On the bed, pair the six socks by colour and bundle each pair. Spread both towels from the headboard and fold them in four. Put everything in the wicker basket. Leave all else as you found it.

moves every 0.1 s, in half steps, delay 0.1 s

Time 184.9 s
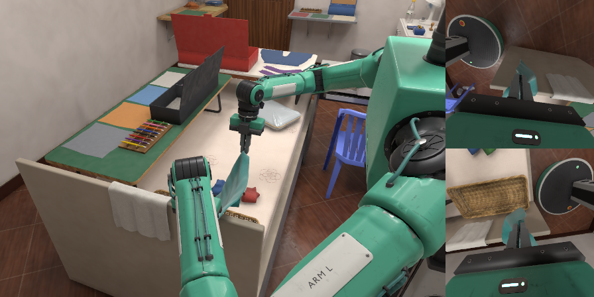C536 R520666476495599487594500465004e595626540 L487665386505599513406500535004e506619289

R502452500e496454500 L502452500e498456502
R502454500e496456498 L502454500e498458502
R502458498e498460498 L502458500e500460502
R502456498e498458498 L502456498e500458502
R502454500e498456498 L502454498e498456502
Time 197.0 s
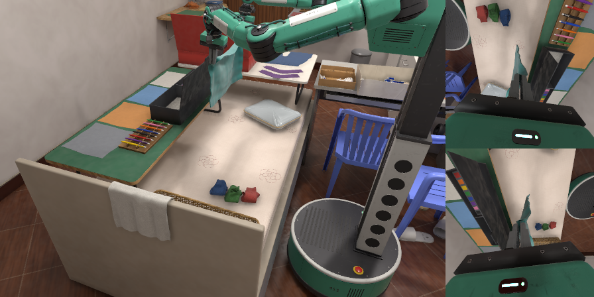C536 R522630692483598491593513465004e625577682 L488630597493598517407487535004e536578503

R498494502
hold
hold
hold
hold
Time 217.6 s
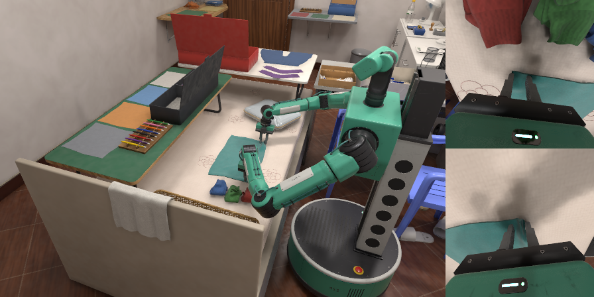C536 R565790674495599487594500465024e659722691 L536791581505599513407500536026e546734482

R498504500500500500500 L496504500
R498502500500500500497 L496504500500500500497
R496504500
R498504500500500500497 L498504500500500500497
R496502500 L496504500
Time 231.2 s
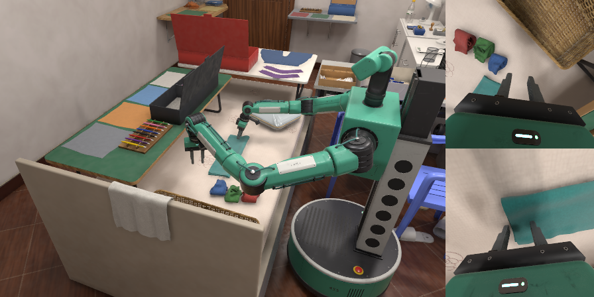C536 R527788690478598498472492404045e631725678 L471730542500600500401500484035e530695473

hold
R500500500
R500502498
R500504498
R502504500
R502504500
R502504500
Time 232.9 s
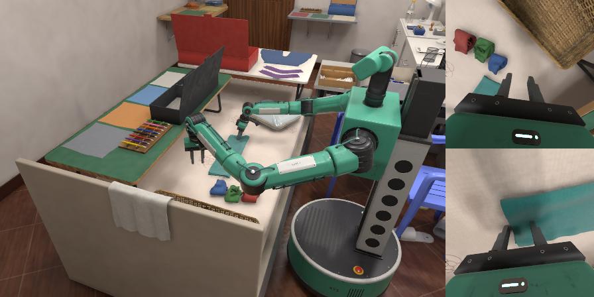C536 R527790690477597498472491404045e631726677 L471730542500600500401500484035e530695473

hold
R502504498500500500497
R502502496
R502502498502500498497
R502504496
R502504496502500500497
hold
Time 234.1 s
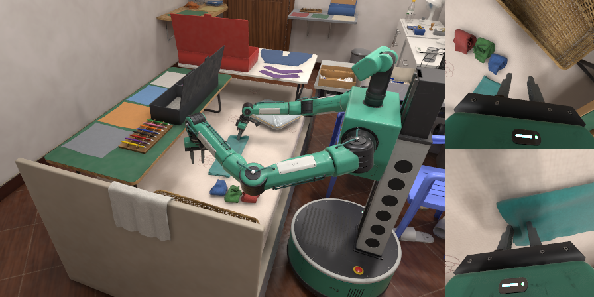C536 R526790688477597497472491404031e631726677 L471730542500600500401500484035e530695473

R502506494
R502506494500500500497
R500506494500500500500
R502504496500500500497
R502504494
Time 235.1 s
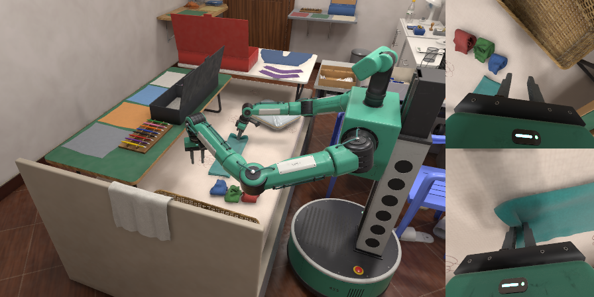C536 R526790687477597498472491405017e630727676 L471730542500600500401500484035e530695473

hold
R502506494500500500497
hold
R502506496
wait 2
R502506496500500498495
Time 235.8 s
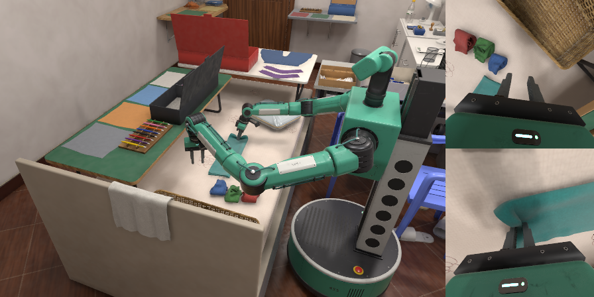C536 R526790686477597498471491405014e630727676 L471730542500600500401500484035e530695473

hold
hold
hold
R500492494502500500495
R499476488504500500504
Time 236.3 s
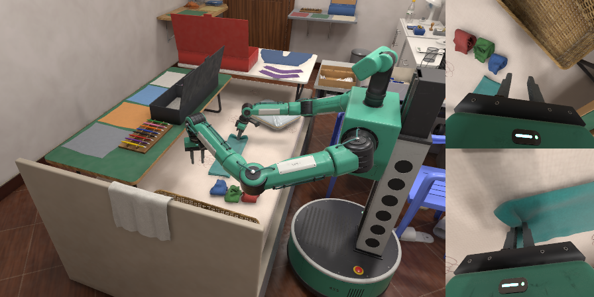C536 R526790686478597498471491405012e630727676 L471730542500600500401500484035e530695473

R497454482506500498504
R492438476506500498500 L502498498
R490434473508500497500
R490442469508502497500
R487444463508502497500
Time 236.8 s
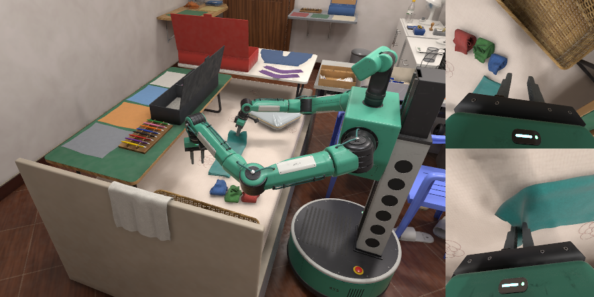C536 R524777681479598503471497404011e629724678 L471730542500600500401500484035e530695473

R487446455508504497500
R484448449510504497500
R482454447510504497500
R482462445510504497500
R482468443510504497500e458484477
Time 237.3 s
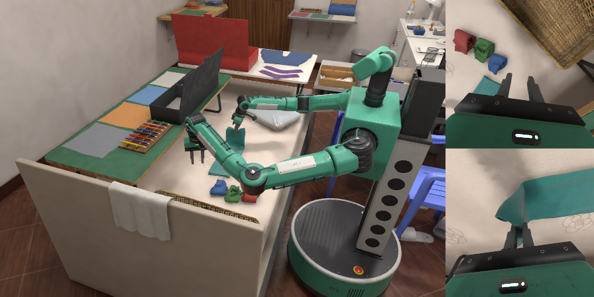C536 R520765670481598511468504405011e622720675 L471730542500600500401500484035e530695473

R480474439510504497500
R480474439510504497500
R479480435510502497500
R477482435510502497500
R477488433510504497500
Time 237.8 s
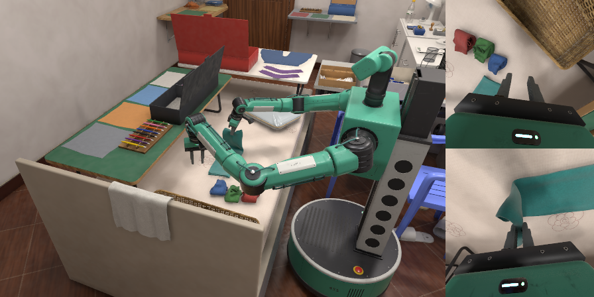C536 R514759654484597520465513407011e612717668 L471730542500600500401500484035e530695473

R479492435510504499500
R479500435510504499500
R479508437510504499500
R479516435512504501500
R479520437512504501500e462498445
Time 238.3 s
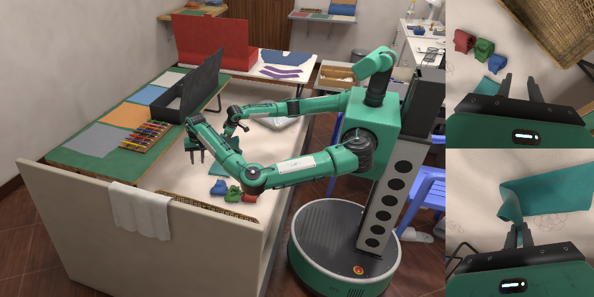C536 R508759636487594530462523410012e602717656 L471730542500600500401500484035e530695473

R480524439510504499500
R480526441510504499500
R482532443508502499500
R484534447508502501500
R484540451508502501500
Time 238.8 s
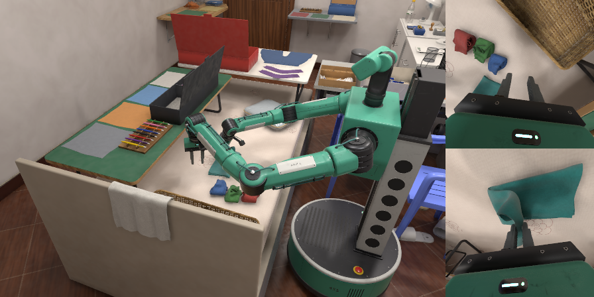C536 R502766620489591539459531414012e593717641 L471730542500600500401500484035e530695473

R485542455508502499500
R489536463508502499500
R492526475
R497514488
hold
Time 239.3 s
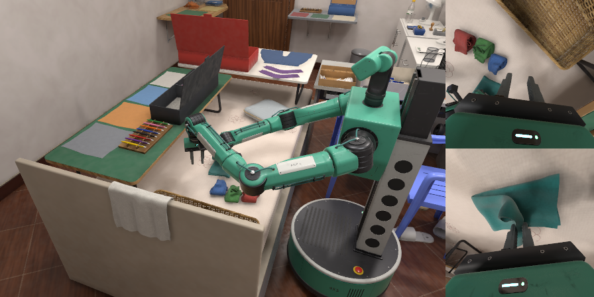C536 R499776610490589544458537417012e589719627 L471730542500600500401500484035e530695473

hold
R502498500
hold
R502500498502500500500
R499504492
R495510486504502500500
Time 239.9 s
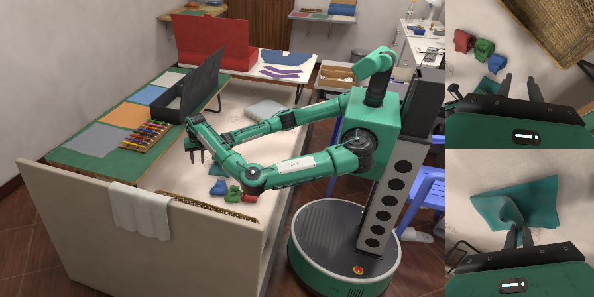C536 R499776610489589545458537417012e589719626 L471730542500600500401500484035e530695473

R493516480504504498500
R492522478504502500500
R495524482502500500500
R497524488
R499520492
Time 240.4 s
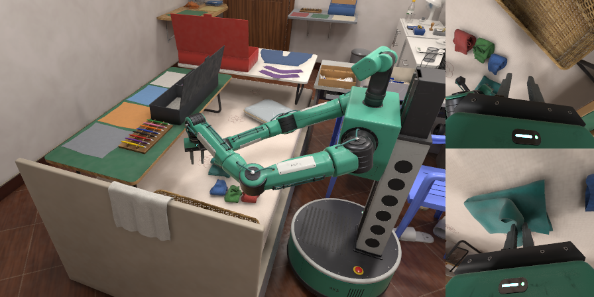C536 R497782605491588547457540419012e587719617 L471730542500600500401500484035e530695473

R502514496
hold
hold
R502498502
hold
hold
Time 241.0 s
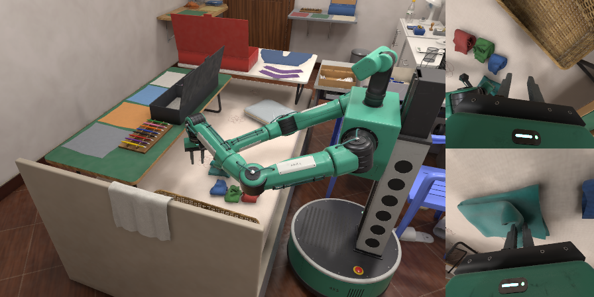C536 R497785604491588547457540419012e586720614 L471730542500600500401500484035e530695473

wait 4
R499494488500500500528
R494490476498500502500
R492486471496498504500
R492486476492498507500
R495484480490498507500
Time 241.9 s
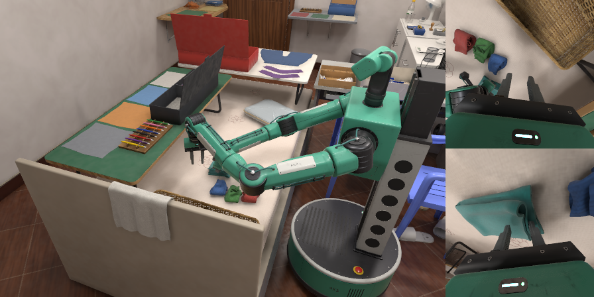C536 R495784600490588546457538418040e586719611 L471730542500600500401500484035e530695473

R497484482488496507500
R499478482488496507500e502496522
R501470486490496507500
R503462490490496507500
R505462490490496505500
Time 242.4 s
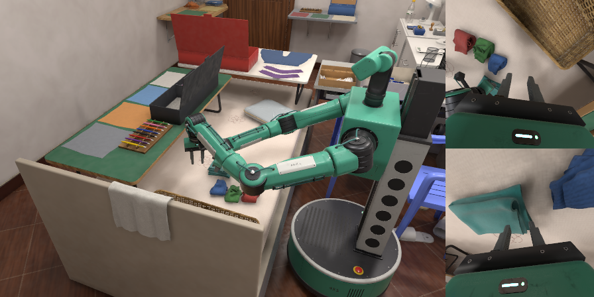C536 R494779596483591538458528414040e586719616 L471730542500600500401500484035e530695473

R504474494
R504488498
hold
R502498502
hold
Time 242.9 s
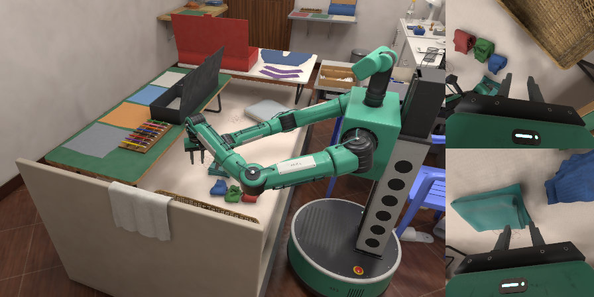C536 R494774594481592534459523412040e587719620 L471730542500600500401500484035e530695473

R502492500498500502500 L502492500e498492504
R502484502e500488498 L502484500e498482504
R502476502e498476496 L502474502e498474504
R502470500e497468492 L504468502e498470506
R502462500e498462494 L502462500e498464506
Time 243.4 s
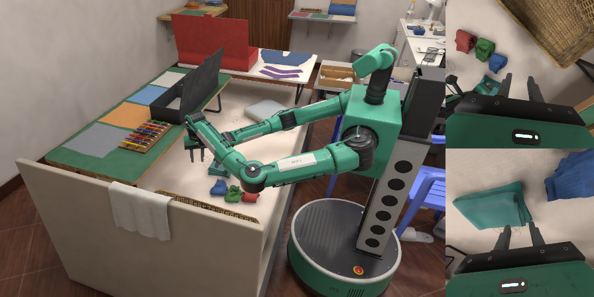C536 R494771594480592533458522412040e587716621 L471727542500600500401500484035e530692473

R502452500e498454494 L502452500e498456506
R504444502e498450496 L502444502e498452506
R504438502e496448496 L504438502e498448506
R502442502e496448494 L504442502e498450506
R502448500500500500500e495450492 L502446500e498452506
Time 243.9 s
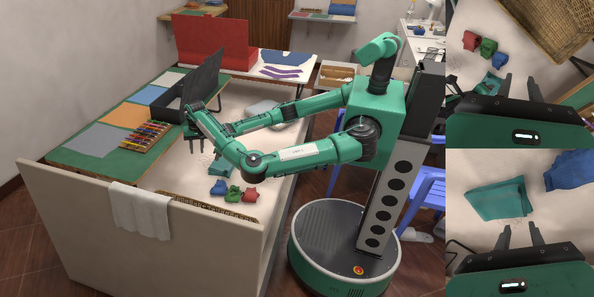C536 R494757594480592533458523412040e587705621 L471713542500600500401500484035e530680473

R502452500e497452492 L502452500e498454506
R502452500e498452494 L502454500e498454506
R502452500e498452494 L502452502e498456506
R502456502e498454494 L502454502e498456506
R502454502e498454494 L504454502e498456506
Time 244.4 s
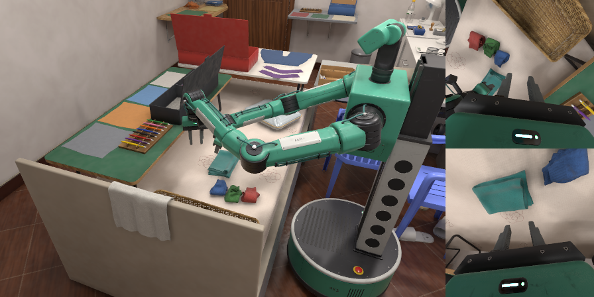C536 R494746594480592533458523412040e587693621 L471702542500600500401500484035e530668473

R502456502e498456494 L504456500e500458506
R502452500e498456494 L504452500e498458506
R504454500e498458494 L502454500e498458506
R504456500e498456494 L502456500e498458506
R502456502e498454494 L502456502e499458508
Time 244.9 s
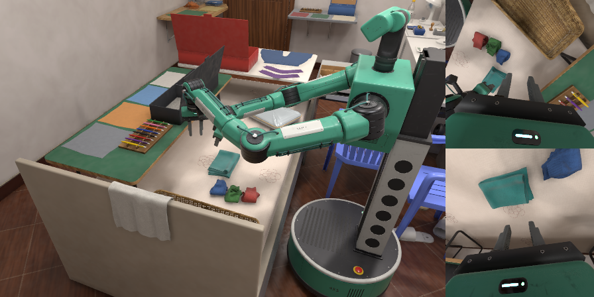C536 R494734594480592533458523412040e587681621 L471690542500600500401500484035e530656472

R502456502e497456492 L504456502e499458508
R502454500e497456492 L504454502e498456506
R504458500e498456494 L504456500e498458506
R502456502e498456494 L502456500e499458508
R502456502e498456494 L502456500e499460508
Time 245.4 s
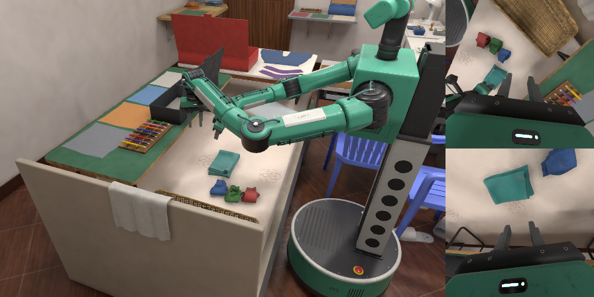C536 R494723594480592533458523412040e587670621 L471679542500600500401500484035e530645472

R504456502e497456492 L502456502e499458508
R504452500e498454494 L504452502e499456508
R504452502e498454494 L504452502e498456506
R502454500e497454492 L504452500e498456506
R502456502e497454492 L502456500e498456506
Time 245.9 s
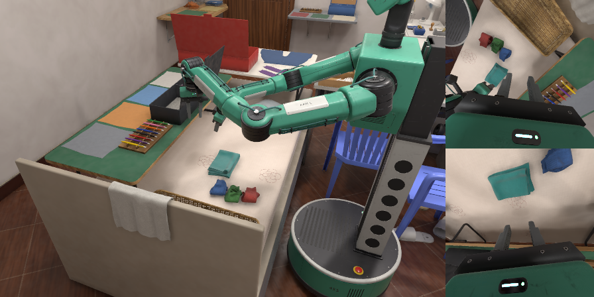C536 R494712594480592533458523412040e587659621 L471668542500600500401500484035e530634472

R502456500e497454492 L502456500e499458508
R504460502e497456492 L502460502e499460508
R504466502e499460490 L504468502e500464506
R504476502e497472490 L504476502e500474506
R502486500e497484492 L504486500e498486506
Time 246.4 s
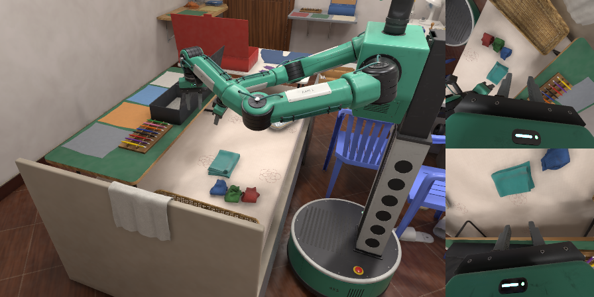C536 R494702594480592533458523412040e587648621 L471658542500600500401500484035e530623472

hold
hold
L502494502
R504496502
hold
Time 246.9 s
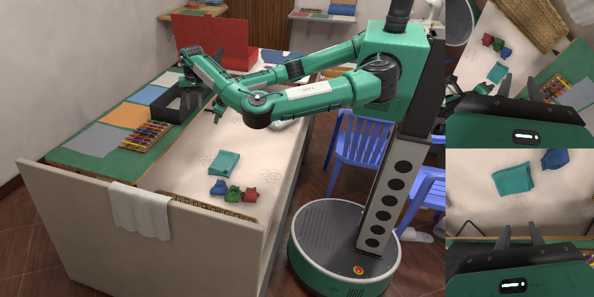C536 R494701594480592533458523412040e587646621 L471658542500600500401500484035e530622472

R506496506500496502500 L506498504502500500500
R509492511498490502500 L509500507506502500500
R516490521494482504500 L513504511510506499500
R522486528493474509500 L517506517516510501500
R527484534491468511500 L522508520518512501500
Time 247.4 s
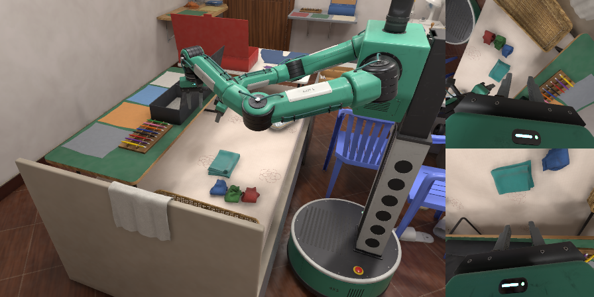C536 R495700596477592530464521409040e589648626 L472658543500600504401501486035e530623471

R527480536491466511500 L524508522520512501500
R525482534491466511500 L524510522520510499500
R522482532491466511500 L522510522520510501500
R522482530491466511500 L524510524520512501500
R524482530491466513500e545500565 L524508524522512500500
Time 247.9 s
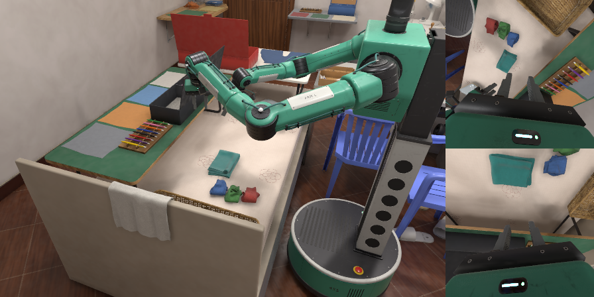C536 R501696606459591512494510401040e601653648 L477661549501597523400502497035e533629466

R524482528491466513500 L524510524522512498500
R522480528491468511500 L524510526520512499500
R522480524491468511500 L524510526520512501500
R520480523491466511500 L524510526520512501500
R520482521491466511500 L524510526520512501500
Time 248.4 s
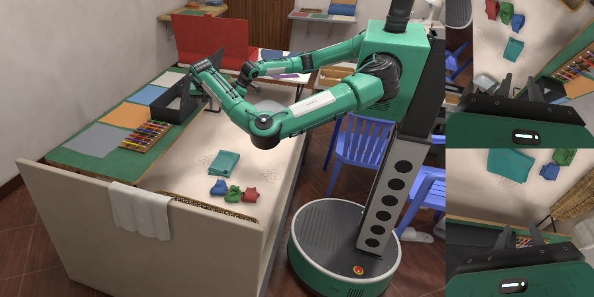C536 R506691613450586491523503403040e613653664 L483665555504592540400501508035e536635462

R520482521489466513500 L524510528522512498500
R519482519487468513500 L526510528522510496500
R517480517485470513500 L524510528524510494500
R517480515485470515500 L524510528524510494500
R517482515485470515500 L524512528524510494500
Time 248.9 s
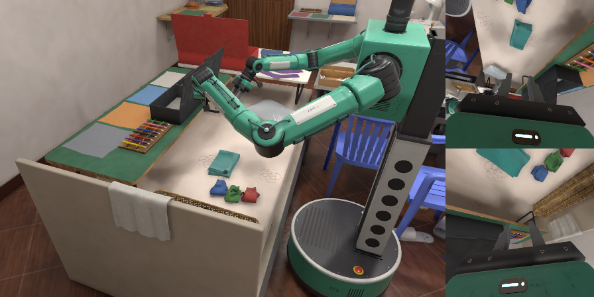C536 R511687618447578467550498414040e624652673 L488668563512582556402501519035e539643461

R517480515483470515500 L526510530524510494500
R515480513483472515500 L526510530524510492500
R515480513485472515500 L526512530524510492500
R515478511485470517500 L526512532525510492500
R517480511485470517500 L526512532526508494500e513532515
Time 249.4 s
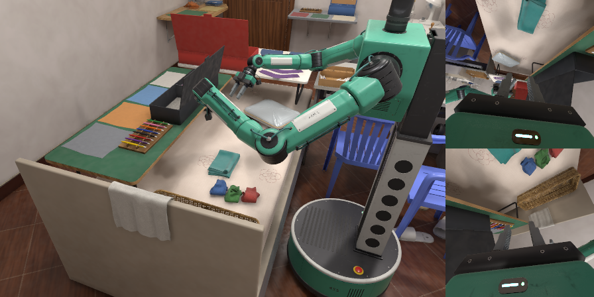C536 R514682621449564443572495431040e632654677 L495671571522567571404502528035e543651463

R515482509483470515500 L528510532524508494500
R515480507485470515500 L528510532524510492500
R514480505485470515500 L529510534525510492500
R512480505485474515500 L524510530522508494500
R508484501489478511500e483502487 L522508524518508497500
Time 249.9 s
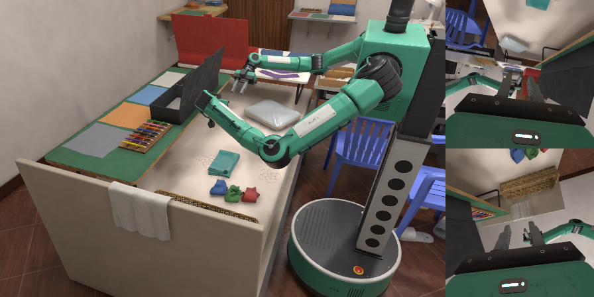C536 R518678624458550424587497451040e633658675 L500674579531550581406501535035e547660467

R506490500493486509500e485498493 L515504515512506497500
R504494498e490498495 L507500508
hold
hold
hold
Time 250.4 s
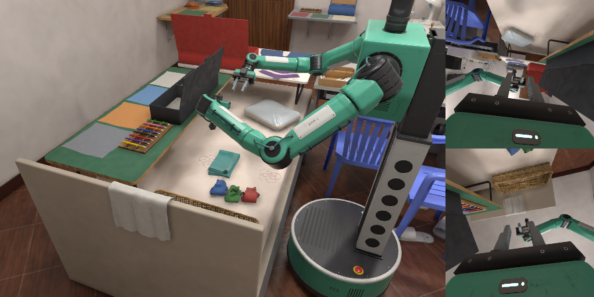C536 R519676624464542417592500460040e632659674 L503676583535542583408500539035e549663471

R502498500
hold
B500503500
B500509500
B499517500
B499525501
B499532501
